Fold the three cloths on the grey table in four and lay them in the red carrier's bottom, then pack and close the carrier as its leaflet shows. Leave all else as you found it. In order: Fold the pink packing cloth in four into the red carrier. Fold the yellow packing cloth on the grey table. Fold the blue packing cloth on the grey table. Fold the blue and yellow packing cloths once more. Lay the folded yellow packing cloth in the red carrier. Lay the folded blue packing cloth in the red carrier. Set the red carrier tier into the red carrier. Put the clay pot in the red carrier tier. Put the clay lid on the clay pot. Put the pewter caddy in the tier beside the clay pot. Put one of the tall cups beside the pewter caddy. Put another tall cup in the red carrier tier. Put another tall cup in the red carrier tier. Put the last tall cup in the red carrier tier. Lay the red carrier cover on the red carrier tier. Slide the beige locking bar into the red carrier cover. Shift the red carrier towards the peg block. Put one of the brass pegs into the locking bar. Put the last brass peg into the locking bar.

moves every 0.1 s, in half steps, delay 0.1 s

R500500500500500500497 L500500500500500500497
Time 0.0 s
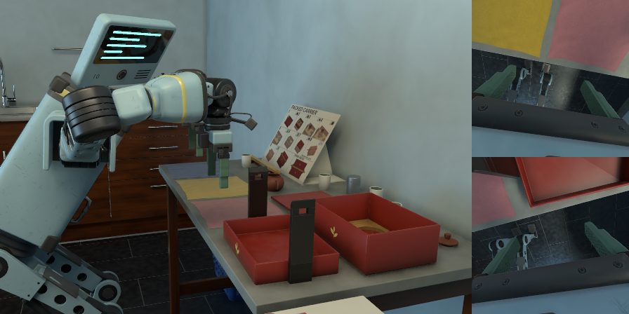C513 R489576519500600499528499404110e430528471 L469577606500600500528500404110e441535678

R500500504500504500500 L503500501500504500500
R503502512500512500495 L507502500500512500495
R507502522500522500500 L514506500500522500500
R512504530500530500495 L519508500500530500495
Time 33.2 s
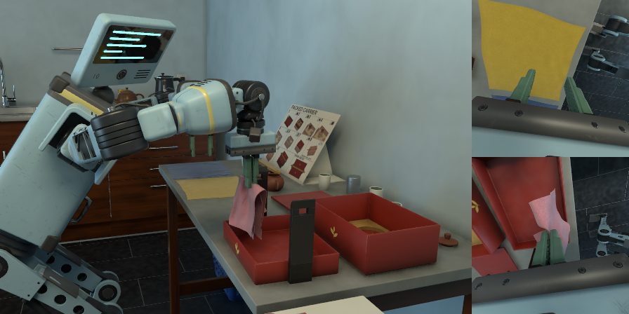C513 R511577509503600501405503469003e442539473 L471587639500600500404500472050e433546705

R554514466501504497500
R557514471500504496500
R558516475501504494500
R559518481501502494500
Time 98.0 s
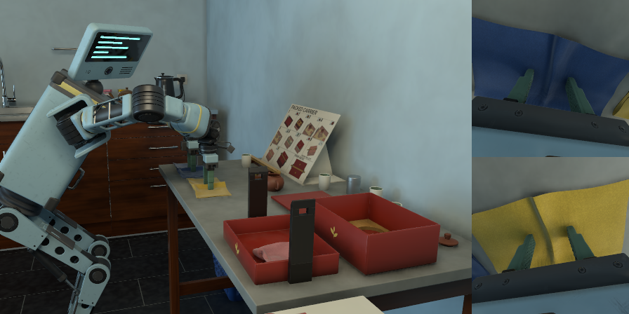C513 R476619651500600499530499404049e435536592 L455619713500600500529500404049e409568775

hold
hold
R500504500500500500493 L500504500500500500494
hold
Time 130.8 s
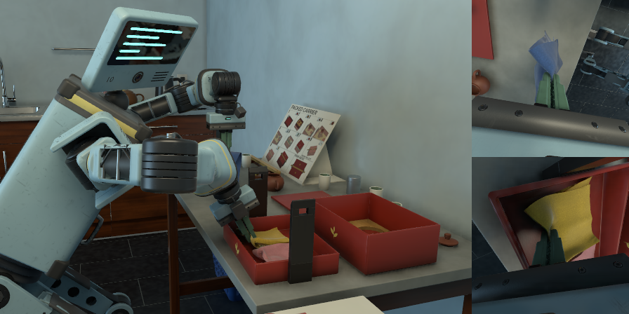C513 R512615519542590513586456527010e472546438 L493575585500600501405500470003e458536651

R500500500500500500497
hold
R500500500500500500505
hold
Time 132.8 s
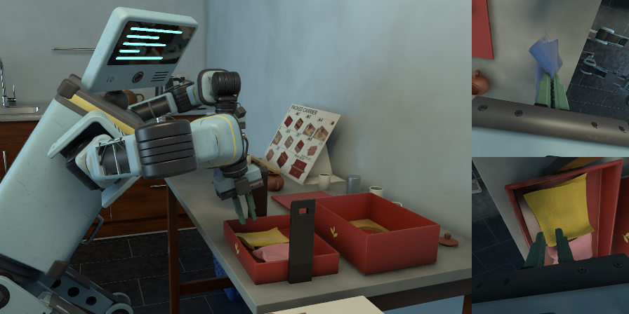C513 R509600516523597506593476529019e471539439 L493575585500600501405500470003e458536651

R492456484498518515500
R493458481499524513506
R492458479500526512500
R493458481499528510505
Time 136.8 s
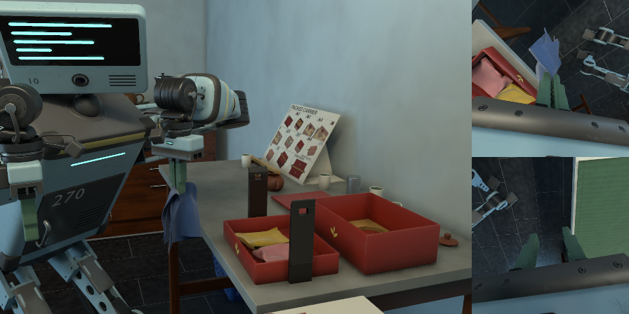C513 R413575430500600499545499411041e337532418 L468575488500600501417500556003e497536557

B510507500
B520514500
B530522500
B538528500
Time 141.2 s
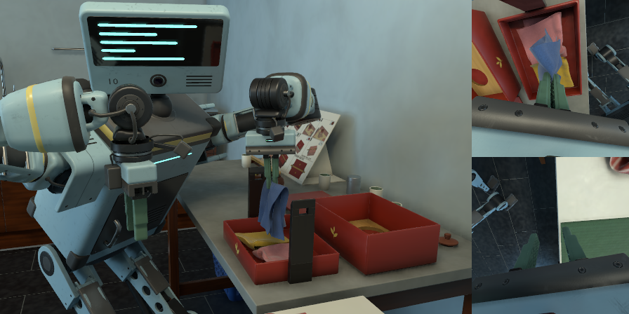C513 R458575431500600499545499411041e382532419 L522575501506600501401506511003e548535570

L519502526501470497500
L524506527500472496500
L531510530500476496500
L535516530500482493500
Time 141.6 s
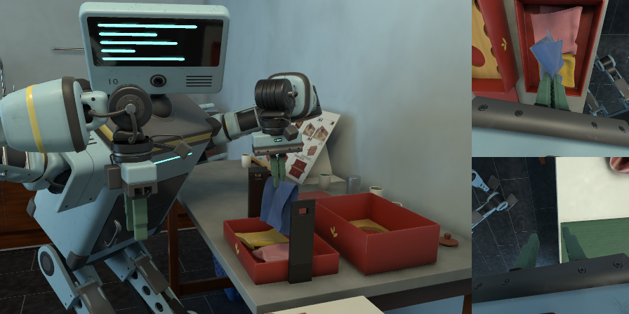C513 R458575431500600499545499411041e382532419 L527576507509600502401509490003e549534576

L541522531500486493500
L544526532500488493500
L545526530500488493500
L543526530502488492500e507506533
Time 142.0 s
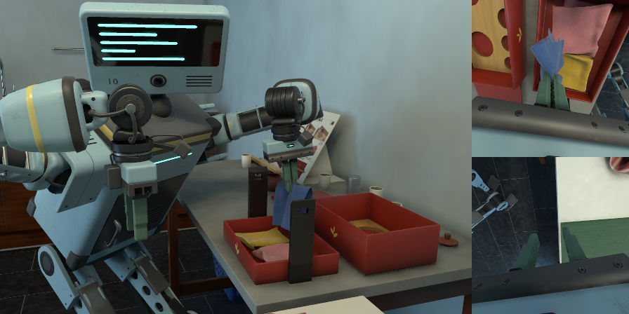C513 R458575431500600499545499411041e382532419 L536581514514599504403514480003e552536584

L540526529502488492500
L530526521500492493500
L520526513500494493500
L506524506502496492500
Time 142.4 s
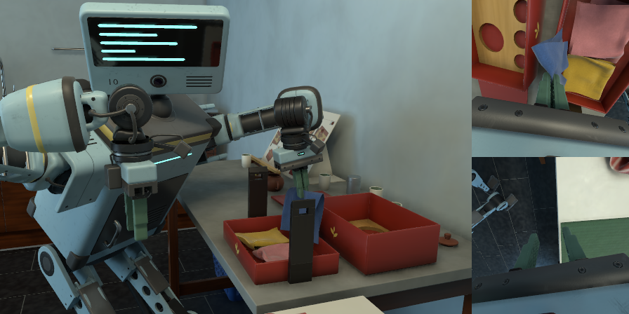C513 R458574431500600499545499411041e382532419 L544586519519598505406519473003e554538590

L494520499
L485516495502500496500
L477510493502500496500
L474508493
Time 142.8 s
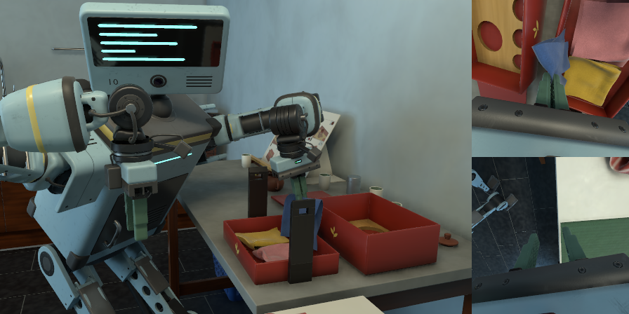C513 R458574431500600499545499411041e382532419 L541591519523597507407524472003e554540588

L474506493501500497500
L473508491500500496500
L476508492501500494500
L476510492501500494500
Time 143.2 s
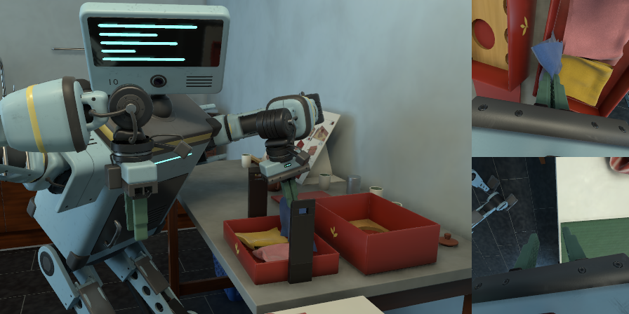C513 R458574431500600499545499411041e382532419 L536592517525596507408526472003e553540585

L476512492501500494500
L477512493501500494500
L477512493502500496500
L477514493502500496500
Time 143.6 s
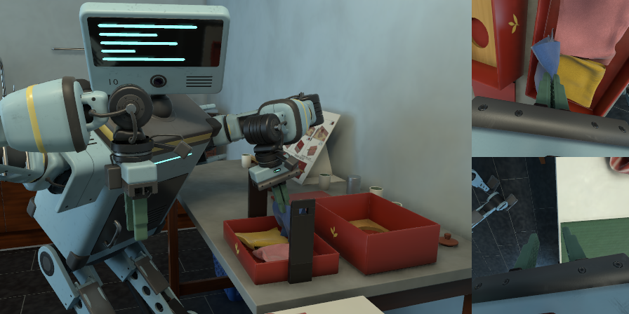C513 R458575431500600499545499411041e382532419 L531595516529595508409530473003e552540580

L477516493501500494500e490492473
L479516492501500494500e491494475
L480514494501500494500
L480518494501500494500
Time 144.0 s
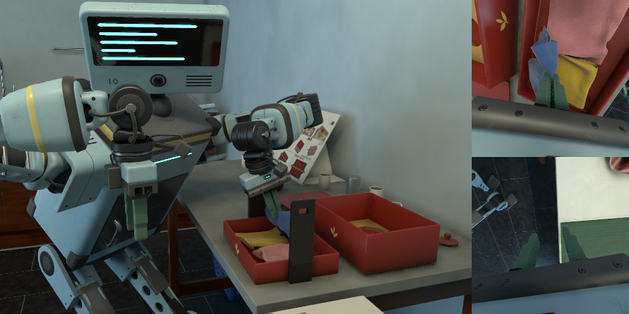C513 R458575431500600499545499411041e382532419 L526598514533594510410534473003e550539573

L480518494501500494500
L480518494501500494500
L480518494501500494500
L480520494502500496500
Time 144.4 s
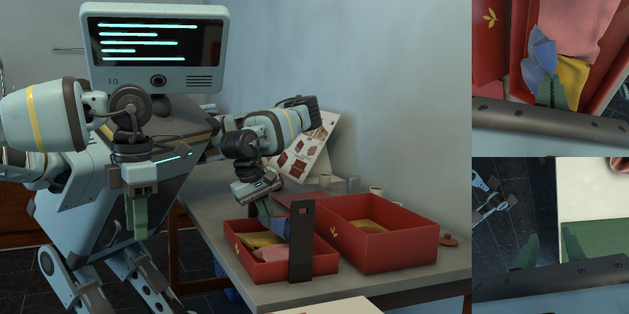C513 R458575431500600499545499411041e382532419 L521602513537592511411538474003e548540567

L480520494502500496500e486490474
L481518493501500494500e480476472
L480518494e481482474
L481520496501500497500e487500475
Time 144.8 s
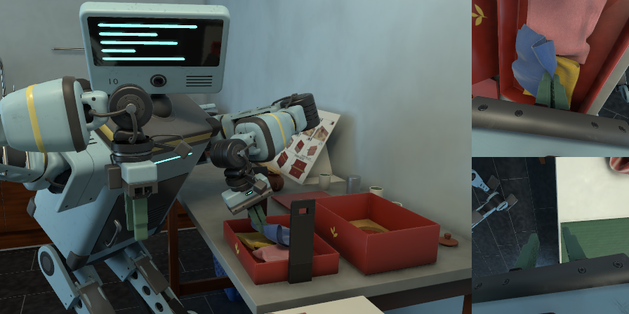C513 R458574431500600499545499411041e382532419 L518606511540591512413541474003e546538563

L483520496501500497500
L486516497502500496500
L491512496
L495506496
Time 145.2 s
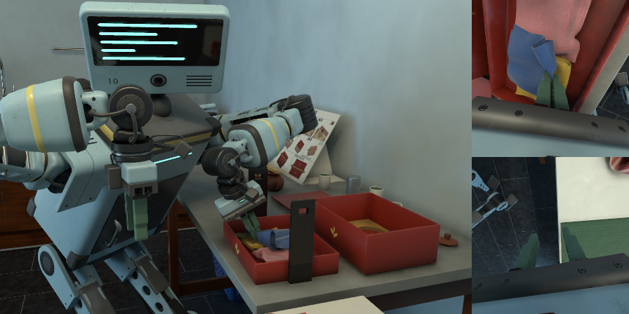C513 R458575431500600499545499411041e382532419 L514610511542590513414544475003e543539558

L499502498499500498500
hold
L500498500
hold
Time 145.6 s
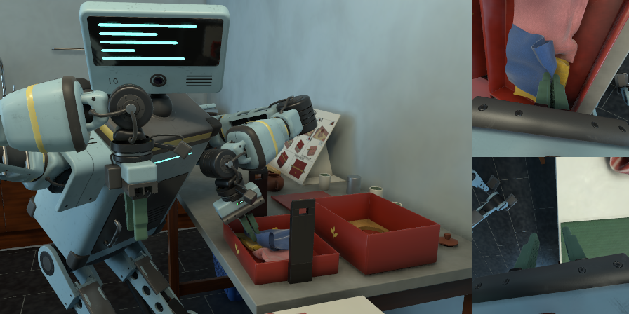C513 R458575431500600499545499411041e382532419 L514610510542590512414544475003e543539557

hold
L500500500
hold
hold
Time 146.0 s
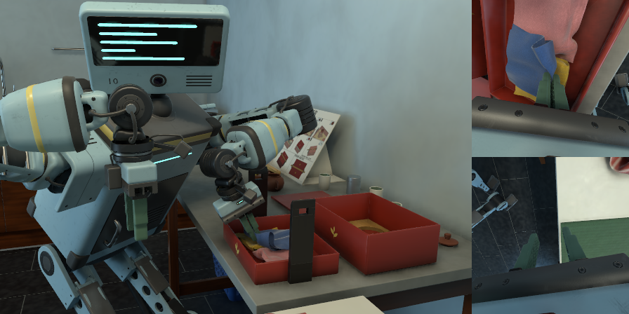C513 R458575431500600499545499411041e382532419 L514610510542590512414544475003e543539557

hold
hold
L497500499501500497500
L497500499503500493500
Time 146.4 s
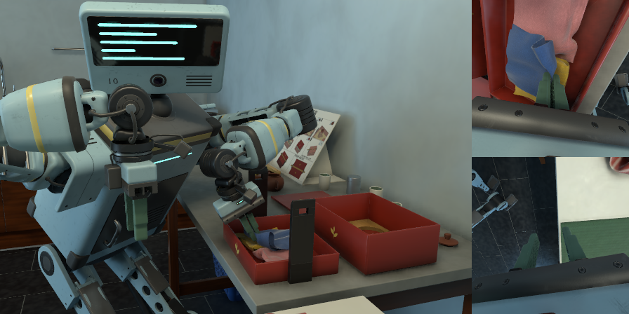C513 R458575431500600499545499411041e382532419 L514610510542590512414544475003e543539557

L496498498502500489500e482488478
L494498499503500486500e474476474
L494496499505500485500
L493496497505498485500e469478470
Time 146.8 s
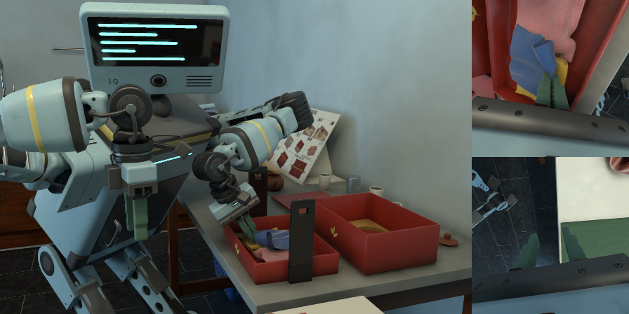C513 R458575431500600499545499411041e382532419 L513610510550586514418552476003e539537553

L494500499504498488500
L494500499504500491500
hold
hold
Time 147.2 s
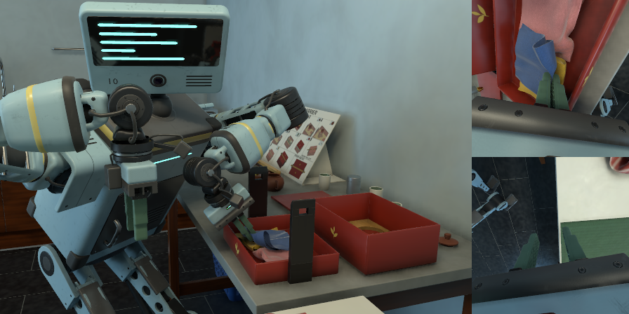C513 R458575431500600499545499411041e382532419 L511610510556581517422559477003e534534547

hold
hold
L500500500500500500510
L500500500500500500506
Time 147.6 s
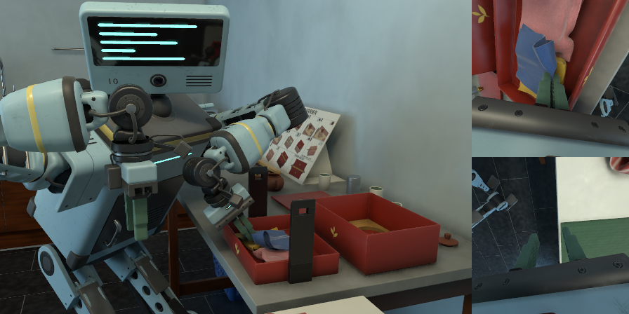C513 R458575431500600499545499411041e382532419 L511610510556581517422559477006e534534547

L500500500500500500503
hold
hold
hold
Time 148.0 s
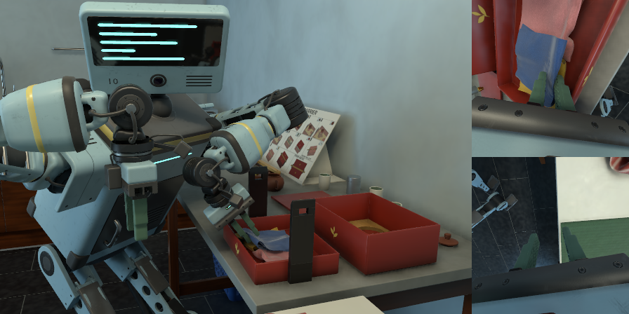C513 R458575431500600499545499411041e382532419 L511610510556581517422559477015e534534547

hold
hold
L497494499498500501500
L493488497498500504500
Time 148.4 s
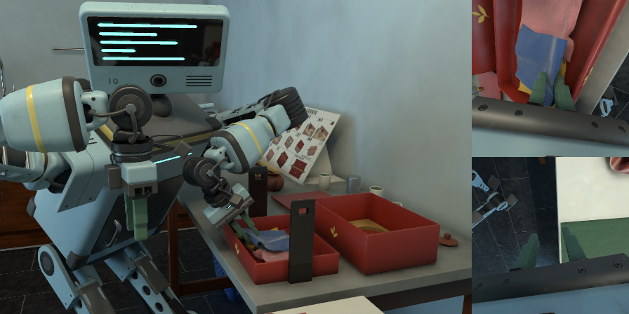C513 R458575431500600499545499411041e382532419 L511610510556581517422559477015e534534547

L488480496499500506500
L487476494498500508500
L490470495497500514500
L496468493495500518500
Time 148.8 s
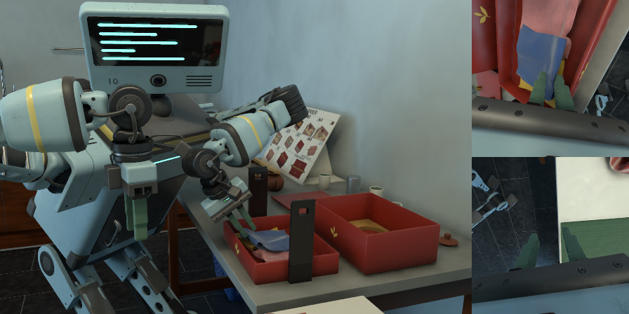C513 R458575431500600499545499411041e382532419 L509605509552584515419554476015e534532548

L500466493492500524500
L504464491492500529500
L508460490492500529500e529494550
L512458490490500530510
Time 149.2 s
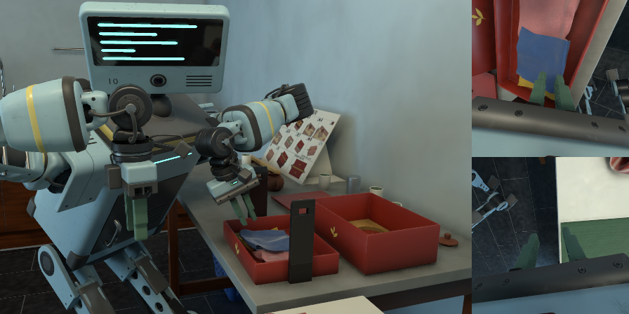C513 R458574431500600499545499411041e382532419 L509596507533594510410534473015e541531559

L521452492490500530500
L528448492492500529517
L535442492493500526500
L538442493493500526505
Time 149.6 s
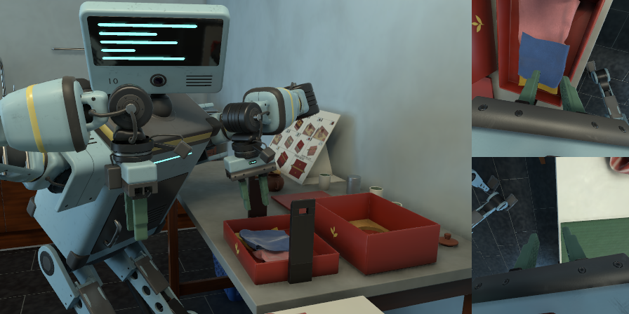C513 R458575431500600499545499411041e382532419 L514586505514599504405515472035e546532568

L533454496492500521500
L524468497495500515500
L512482497
L503494498499500503500
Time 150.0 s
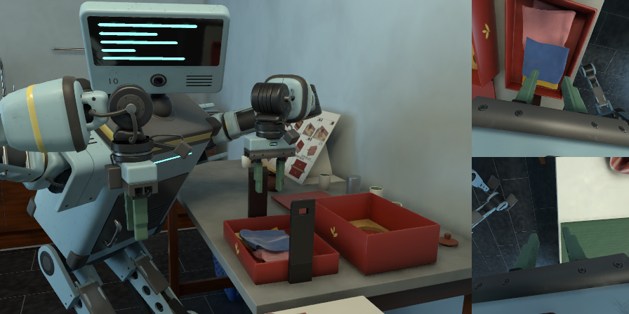C513 R458575431500600499545499411041e382532419 L521577504500600500404500472040e549533575

hold
hold
L514500503
L529502505502498499496e504500514
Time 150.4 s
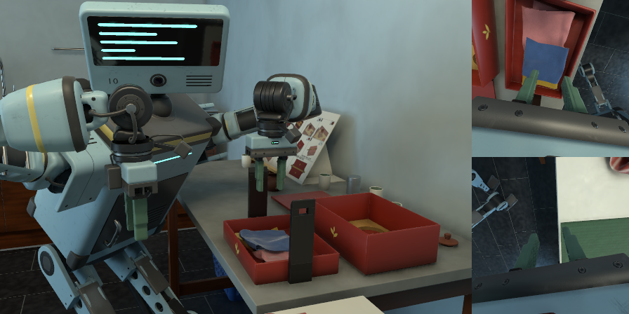C513 R458575431500600499545499411041e382532419 L521577504500600500404500472040e549533575

L549504507e507502522
L560504509
L566504510
L567506509500498500496
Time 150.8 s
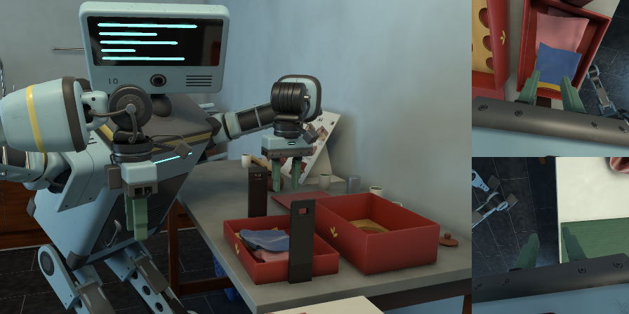C513 R458575431500600499545499411041e382532419 L532578506500600501404500471036e550534579

L567510509
L563516510499498498500
L562522508499498498500
L559526508500498500500
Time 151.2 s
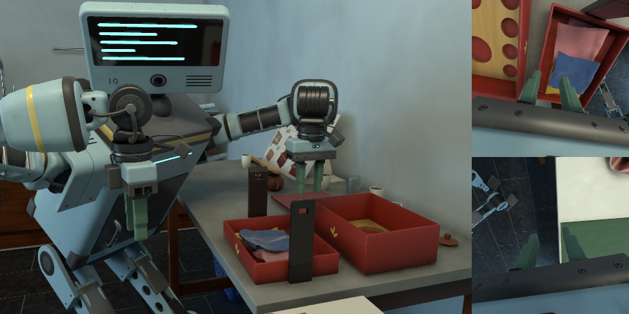C513 R458575431500600499545499411041e382532419 L546580507500600500405500470032e552537583

L559530508500498500500e506516513
L558530509500498500500e505512511
L546524506
L534518505499498498500
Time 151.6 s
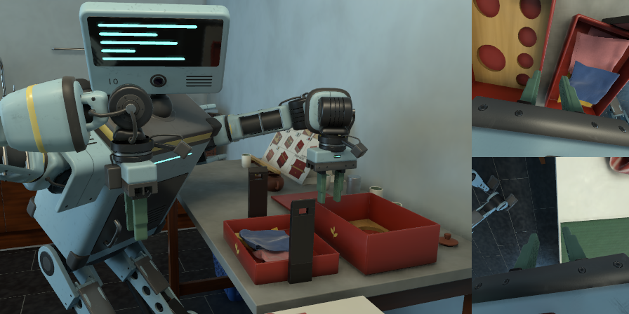C513 R458574431500600499545499411041e382532419 L559586509500600500405500468032e554541586

L518510503
hold
hold
L499500498
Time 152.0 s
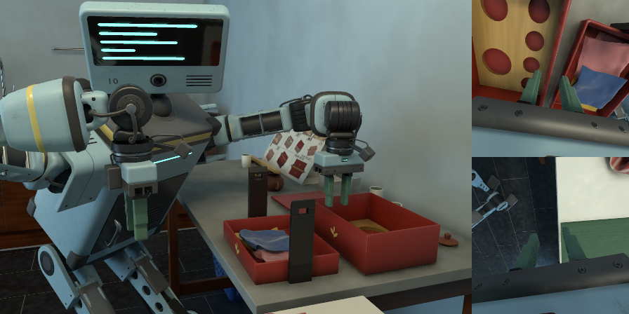C513 R458575431500600499545499411041e382532419 L562588510500600500405500467032e554543586

L499502498
L500510500
L500518500
L500530500
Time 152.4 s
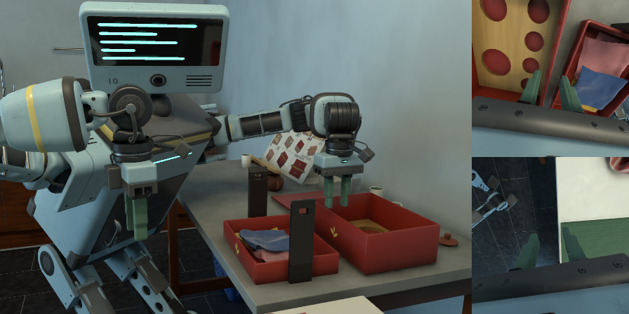C513 R458575431500600499545499411041e382532419 L562590509500600500405500468032e554543586

L499538498
L500542500
L500540500
L500538500
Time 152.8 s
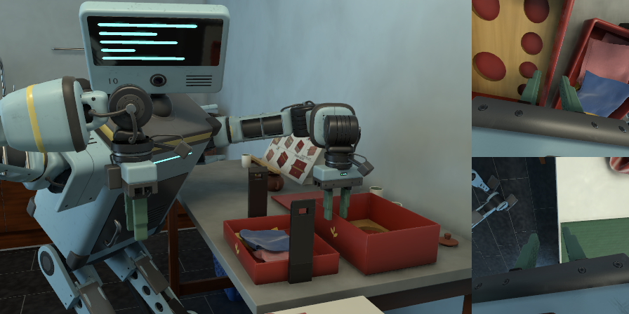C513 R458575431500600499545499411041e382532419 L562598509500600500405500468032e555547586

L500536500
L499534498e502512499
L500532500e501508502
L500530500
